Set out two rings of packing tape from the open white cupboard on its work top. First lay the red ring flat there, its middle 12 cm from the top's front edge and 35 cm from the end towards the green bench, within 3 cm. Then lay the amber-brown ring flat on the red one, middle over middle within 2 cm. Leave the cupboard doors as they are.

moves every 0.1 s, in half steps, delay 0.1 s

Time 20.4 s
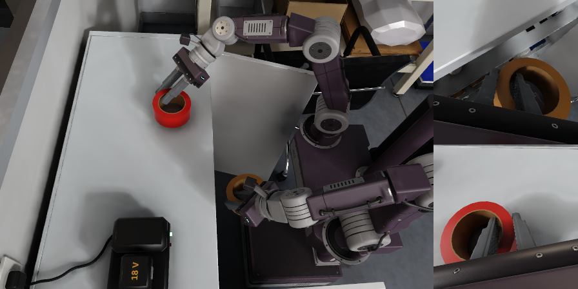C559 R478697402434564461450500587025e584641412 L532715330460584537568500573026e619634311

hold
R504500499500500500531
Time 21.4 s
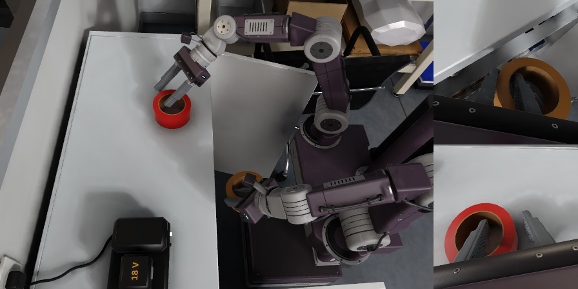C559 R479695403434564461450500587056e585641412 L532712332460584538569500573026e619634311

R545440546503494495500 L475428564509504507500
R554458567507490491500 L465428569511504507500
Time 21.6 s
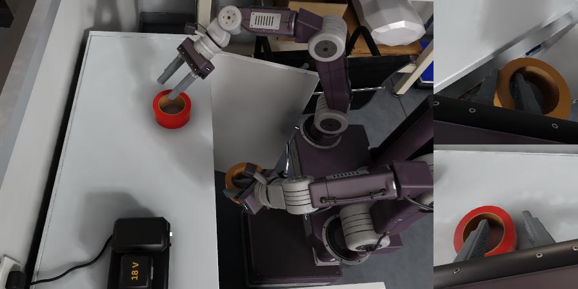C559 R483686407435565461449501586056e589639413 L529704339458581540570500572026e619634311

R560470581509488489500 L453432571511504509500
R560474585508486487500 L445436570511504509500
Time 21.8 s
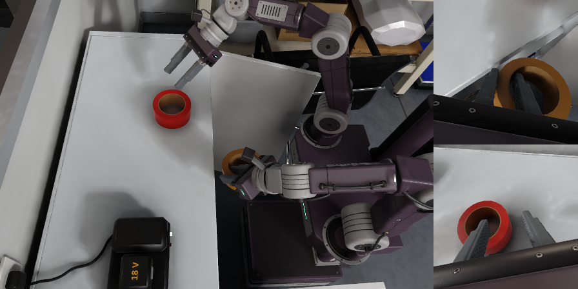C559 R489682414438568461446500584056e589639416 L525697347457579544571499571026e616634311

R557476579508488487500 L437444569511502509500
R552480570509490489500 L431450568509502509500
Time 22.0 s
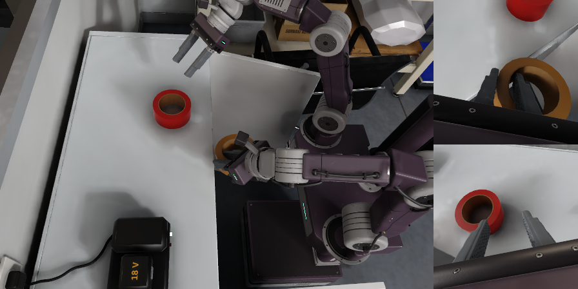C559 R494680421442571460443500582056e589640418 L521692352456577546572499570026e614634311

R539484551507492491500 L426456567510500511500
R527490535503494494500 L424460565510500511500
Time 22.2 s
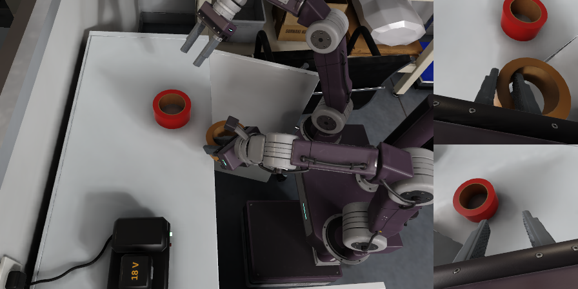C559 R500678428446574460440500580056e588641421 L514687360455575548572499569026e607635313

R514494516 L420466566510498511500
L418472566510498511500
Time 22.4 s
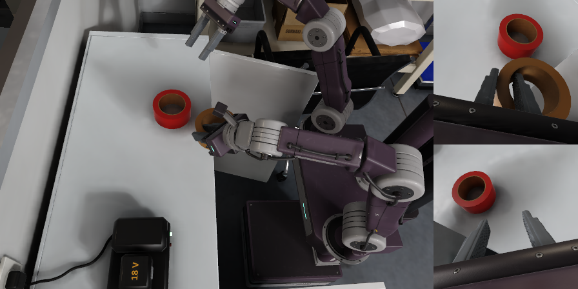C559 R502677433449576460439500579056e587642424 L506683367452572550572499569026e600636316

R502498498502498500500 L418478564512498511500
L418484562510498511500
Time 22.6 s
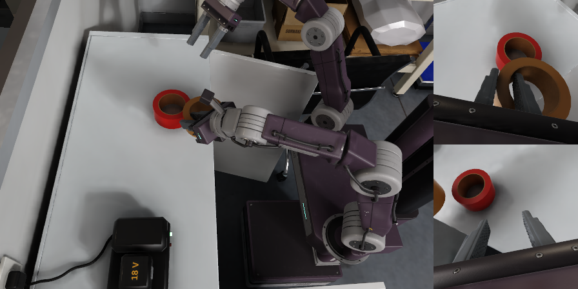C559 R503677433449576460438500579056e587642424 L497680374450569552571500570026e592639319

R504498497 L421490559510498511500
L429494554510498511500
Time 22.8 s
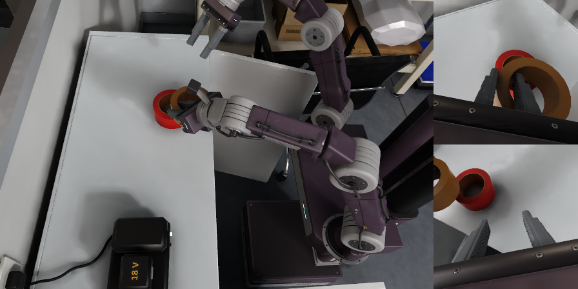C559 R503677433450577460438500578056e587643424 L487679383447566554571500570026e580646325

L447494540507498509500
L465496525
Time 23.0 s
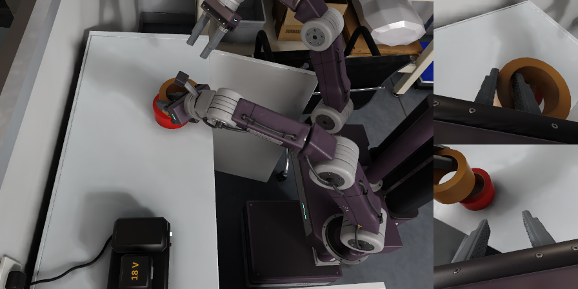C559 R503677433450577460438500578056e587642424 L480679388445563555571500571026e574651328

L483496510505500503500
hold
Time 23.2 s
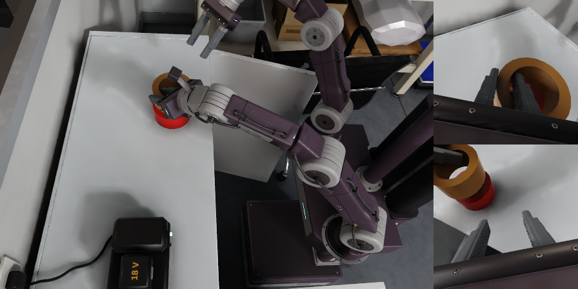C559 R503677433450577460438500578056e587642424 L477678390444562555570500571026e573653329

L501498496
hold
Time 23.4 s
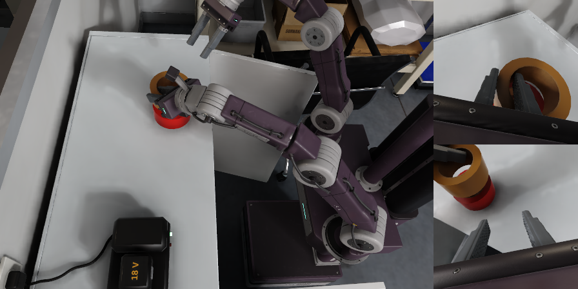C559 R503677433450577460438500578056e587642424 L476678391444560556570500571026e572654329

hold
L502498498
hold
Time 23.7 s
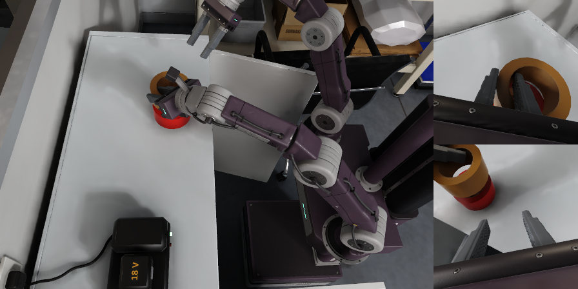C559 R503677433450577460438500578056e587642424 L476678391443560556570500571026e572654329

R503498495
hold
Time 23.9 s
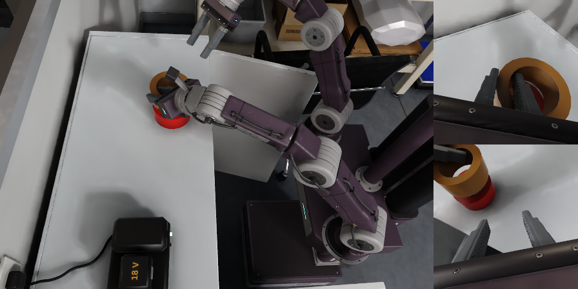C559 R503677433450577460438500578056e587642424 L476678391443560556570500571026e572654329

hold
R502496498
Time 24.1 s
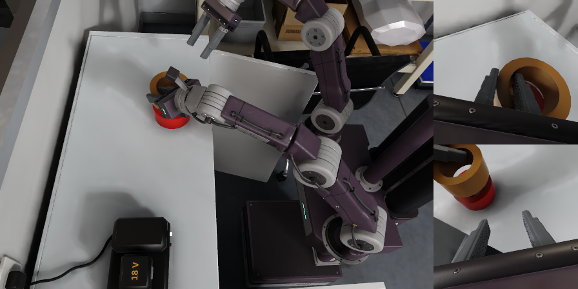C559 R503677433450577460438500578056e587642424 L476678391443560556570500571026e572654329

hold
hold
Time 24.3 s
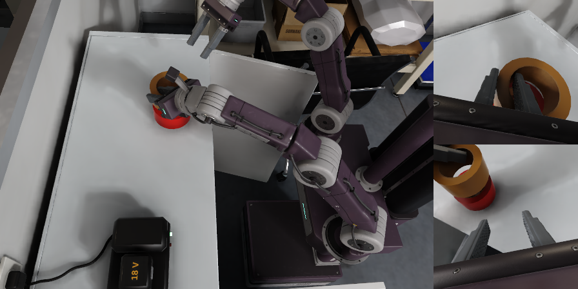C559 R503676433450577460438500578056e587642424 L476678391443560556570500571026e572654329

L504512497
L504528497
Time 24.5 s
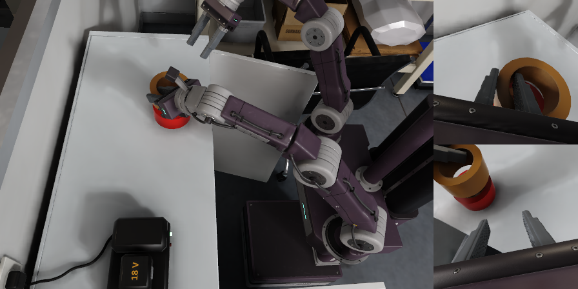C559 R503676433450577460438500578056e587642424 L476679391443560556570500571026e572654329

L503534495
L503530495
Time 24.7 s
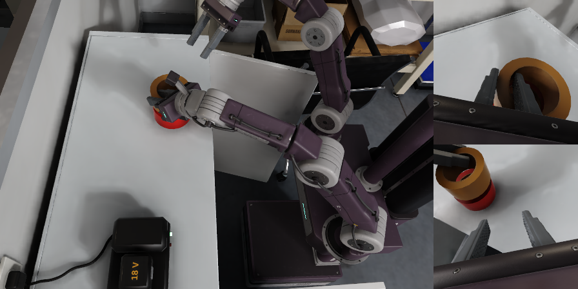C559 R503676433450577460438500578056e587642424 L476683391443560556570500571026e573652329

L503518495
L504506497500498500500
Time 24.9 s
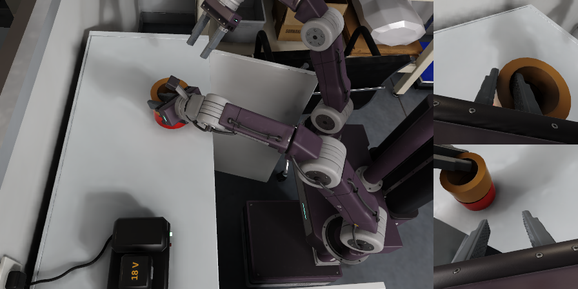C559 R503676433450577460438500578056e587642424 L476686391443560556570500571026e574652328

hold
hold
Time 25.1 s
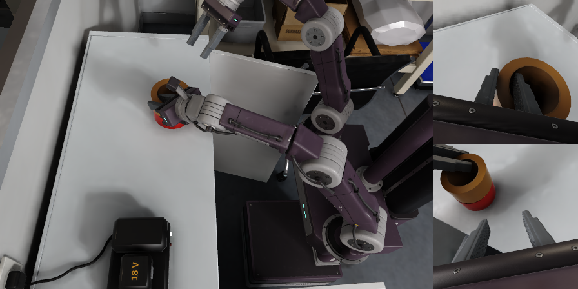C559 R503676433450577460438500578056e587642424 L476686390443560556570500572026e574652328

hold
L502500500500500502530
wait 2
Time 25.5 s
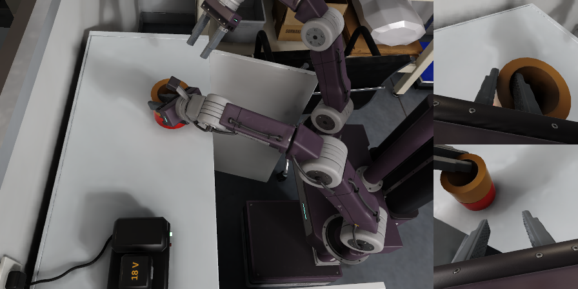C559 R503676433450577460438500578056e587642424 L476686390443560556570500572026e574652328

hold
hold
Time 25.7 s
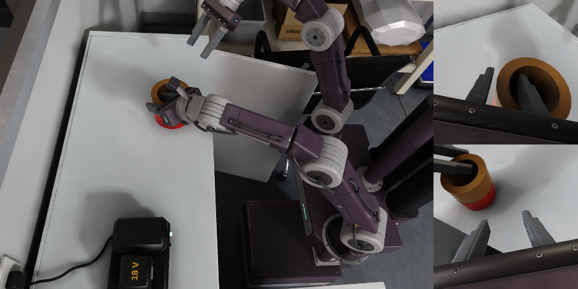C559 R503676433450577460438500578056e587642424 L476686390443560556570500572055e574652329

hold
L505488495
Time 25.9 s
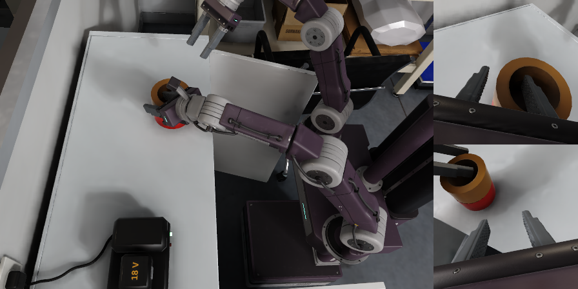C559 R503676433450577460438500578056e587642424 L476686391443560556570501572056e574652329

L509474491
L516456484
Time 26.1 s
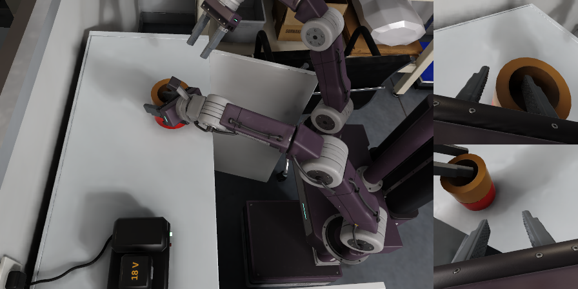C559 R503676433450577460438500578056e587642424 L476685390443560556570501572056e575651328

L523438477500500498500
L537442461497500496500
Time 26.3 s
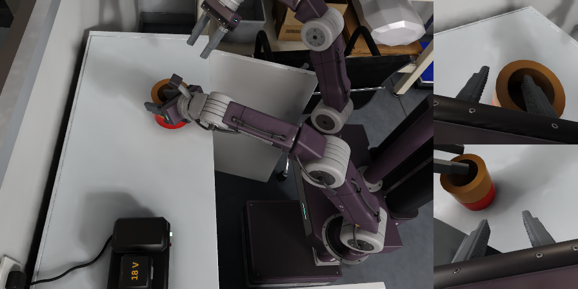C559 R503676433450577460438500578056e587642424 L478681389443560556570501572056e576650328

L553462442493498493500
L567482428491496491500
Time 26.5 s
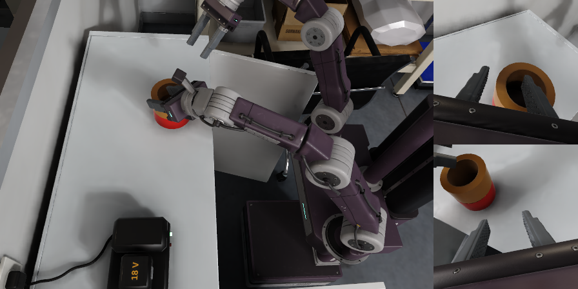C559 R503676433450577460438500578056e587642424 L481675386443561555570500572056e578648326

L572490419490496489500
L572494421490496487500
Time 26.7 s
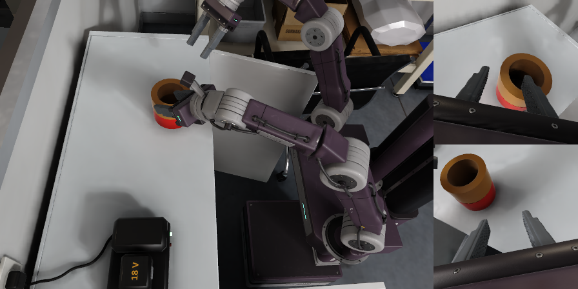C559 R503676433450577460438500578056e587642424 L487673379444564552569501573056e584643322

L566498426490496487500
L554500440490496489500
